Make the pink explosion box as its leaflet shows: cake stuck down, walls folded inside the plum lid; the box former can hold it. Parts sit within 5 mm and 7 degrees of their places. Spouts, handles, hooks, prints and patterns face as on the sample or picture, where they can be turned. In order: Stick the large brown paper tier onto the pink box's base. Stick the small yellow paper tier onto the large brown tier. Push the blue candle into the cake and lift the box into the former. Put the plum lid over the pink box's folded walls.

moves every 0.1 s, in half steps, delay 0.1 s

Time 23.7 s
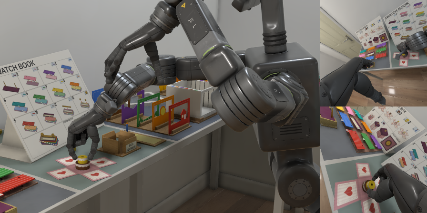C515 R449632607500600500400500498019t515523624i515570625m507544564r490542557l478541552e505585682 L488566557500600500600500492096t515512623i521394624m504394625r487393622l472396602e541561496

R508438517i500505500m500498507r500498507l500498506e498462512
R513428536t500504500i500497500m499500508r500498508l500499507
R524436566t500506500i500491500
R532454593i500491500
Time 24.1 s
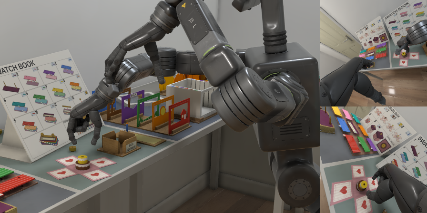C515 R451620613499600500400499498018t516523624i515570625m506543574r490540566l478539559e505578688 L488566557500600500600500492096t515512623i521394624m504394625r487393622l472396602e541561496

R538476610t500504500i500495500e522490606
R539486614t500503500i500497500
R541494614t500503500
R541500614t500503500
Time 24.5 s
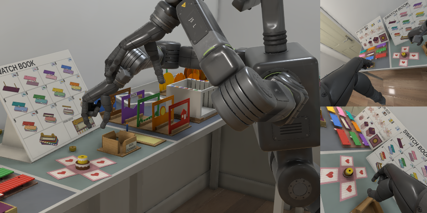C515 R458617634499600500400499498012t516527624i516564625m506543575r490540566l478539560e511578710 L488566557500600500600500492096t515512623i521394624m504394625r487393622l472396602e541561496

R539506614t500503499i500496499m500500499r500500499l500500499
R539510614t499501500i499500500m501500500r499500500e561506601
R539514614t500501500i500498500e568504596
R539514614t500505499i501494498m500500498r500501498l501500499
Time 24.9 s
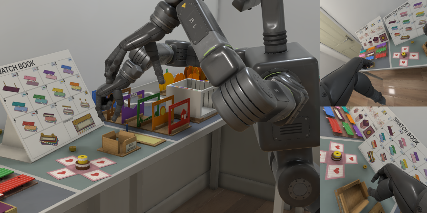C515 R465619656499600500400499498009t515529624i515563625m507543574r490540566l478539559e522579730 L488566557500600500600500492096t515512623i521394624m504394625r487393622l472396602e541561496

R539518614t500500501i500501500m499500500r501500500l501500501
R540520612r500500501
R537524604m500500501r500500501l500500501
R532524593
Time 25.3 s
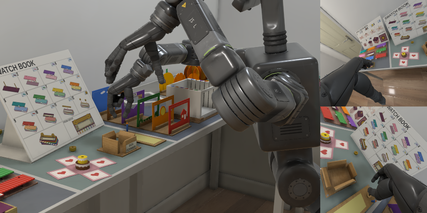C515 R472623678499600500400499498009t515529625i515563625m506543574r490540566l479539560e539582746 L488566557500600500600500492096t515512623i521394624m504394625r487393622l472396602e541561496

R525524570
R518522547e547500526
R509514523
hold
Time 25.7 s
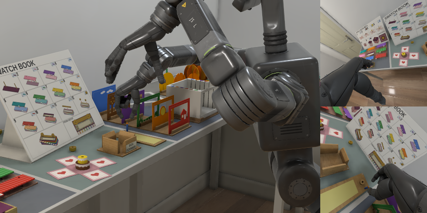C515 R476628688500600500400500498009t515529625i515563625m506543574r490540566l479539560e549583752 L488566557500600500600500492096t515512623i521394624m504394625r487393622l472396602e541561496

hold
R502498500
hold
R502504500
R502512498
R502524498
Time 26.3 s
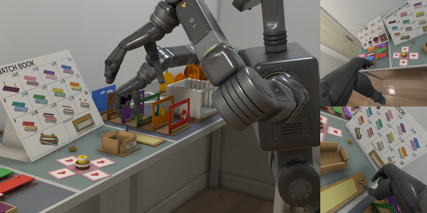C515 R476629688500600500400500498009t515529625i515563625m506543574r490540566l479539560e550583752 L488566557500600500600500492096t515512623i521394624m504394625r487393622l472396602e541561496

R502528498
R502526498t500504499i500499500
R502518500t500507498i500496499m500500498r500500498l500500498
R502510500t500504500i500499500m500501500r499500500l500500499
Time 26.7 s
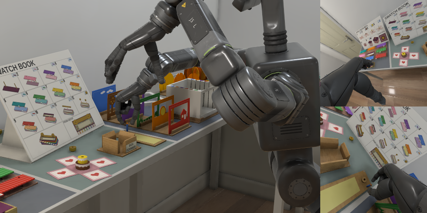C515 R476634688500600500400500498007t515531624i515563625m506543574r490540566l479539560e549586751 L488566557500600500600500492096t515512623i521394624m504394625r487393622l472396602e541561496

R502508500t500503500i500497500m500500501r500500501l501500500
R502504500t500502501m500500501r500500501l500500501
Rt500504500i501496500
Rt500504500i501496500
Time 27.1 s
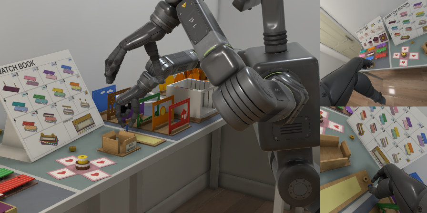C515 R476636688500600500400500498001t515536624i516559625m506544574r490540566l479539559e550586751 L488566557500600500600500492096t515512623i521394624m504394625r487393622l472396602e541561496

Rt499505500
Rt500501500i500499500
R502494500t500504499i500497499m500500499r500500499l501500499
R502482500t501503498m500500497r500500497l501500498
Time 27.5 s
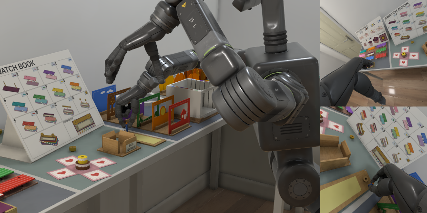C515 R476635688500600500400500498000t515538625i516558626m506544574r490540566l478539560e550586751 L488566557500600500600500492096t515512623i521394624m504394625r487393622l472396602e541561496

R501464496t501505498i501495498l501500497
R495446477i501495499m500500497r500500497
R486440452m500500497l500501498
R476444424r500501498e423478454
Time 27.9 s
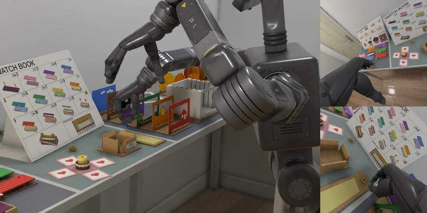C515 R475628686499600500400499498000t515539624i516557625m506544571r490540563l479539557e546584749 L488566557500600500600500492096t515512623i521394624m504394625r487393622l472396602e541561496

R468456407e409478438
R465470395e405482425
R464480392
R466488391
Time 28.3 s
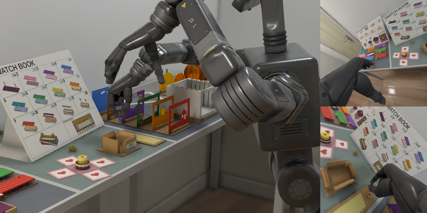C515 R469621667500600500400500498000t515538624i516557626m506544569r490541561l479540556e528580736 L488566557500600500600500492096t515512623i521394624m504394625r487393622l472396602e541561496

R466492391
R464494390e430492402
R462498390
R464502392
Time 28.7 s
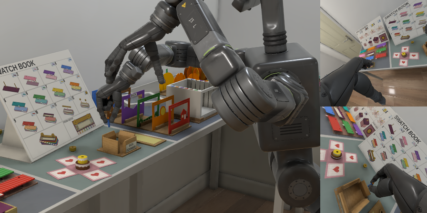C515 R462620646500600500400500498000t515538624i516557626m506544569r490541561l479540556e514579718 L488566557500600500600500492096t515512623i521394624m504394625r487393622l472396602e541561496

R466506393
R466508393e462500392
R465510395e468498389
R467512401e477500396
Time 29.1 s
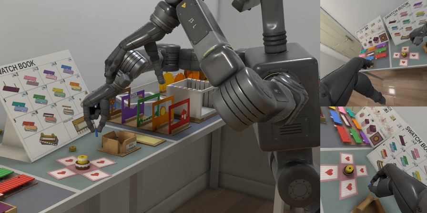C515 R454622625500600500400500498000t515538624i516557626m506544569r490541561l479540556e507579697 L488566557500600500600500492096t515512623i521394624m504394625r487393622l472396602e541561496

R471516411
R479516433
R486516456
R493510479
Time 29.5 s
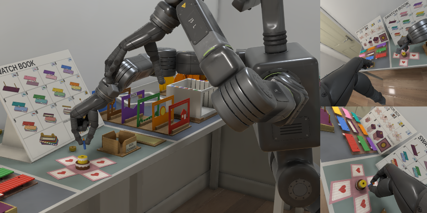C515 R449625609500600501400500498000t515538624i516557626m506544569r490541561l479540556e505581682 L488566557500600500600500492096t515512623i521394624m504394625r487393622l472396602e541561496

hold
hold
hold
hold
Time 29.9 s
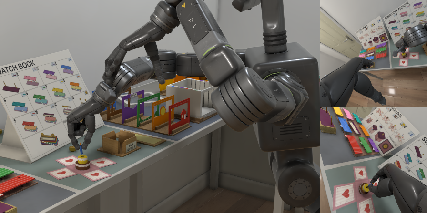C515 R448626607500600500400500498000t515538624i516557626m506544569r490541561l479540556e505581681 L488566557500600500600500492096t515512623i521394624m504394625r487393622l472396602e541561496

R508500503501500510500
R514502504500500518500
R511504506500500516500
R505506505
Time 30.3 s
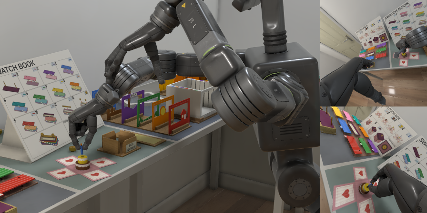C515 R449627607492600500400493498000t515538624i516557626m506544569r490541561l479540556e505582683 L488566557500600500600500492096t515512623i521394624m504394625r487393622l472396602e541561496

R502508502
R502512500
R502512500
R502512502
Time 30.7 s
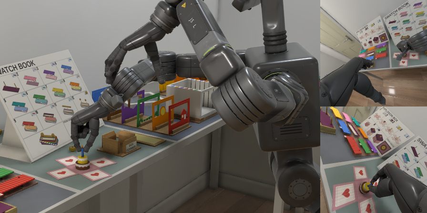C515 R449629607491600500400491498000t515539624i516557626m506544569r490541561l479540556e505584683 L488566557500600500600500492096t515512623i521394624m504394625r487393622l472396602e541561496

R502514502
R502514502
R502510502
hold
